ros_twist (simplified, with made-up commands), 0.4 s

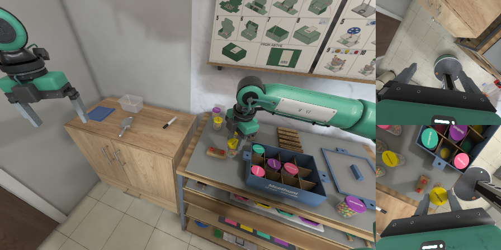R 499 -237 174, 1 0 -100, -98 -22 -1, 45. L 501 285 333, 0 0 -100, 0 -100 0, 110. Base. Camera 140 -11 577, 76 -10 -64, -14 -99 0

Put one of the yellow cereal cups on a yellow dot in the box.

right_twist: {linear: {x: -0.041, y: -0.223, z: -0.007}, angular: {x: 0.01, y: 0.02, z: -0.21}}
right_gripper: {position: 0.042}
left_twist: {linear: {x: 0.000, y: -0.001, z: 0.000}, angular: {x: 0.00, y: 0.00, z: 0.00}}
left_gripper: {position: 0.110}
cmd_vel: {linear: {x: 0.000, y: 0.000}, angular: {z: 0.000}}
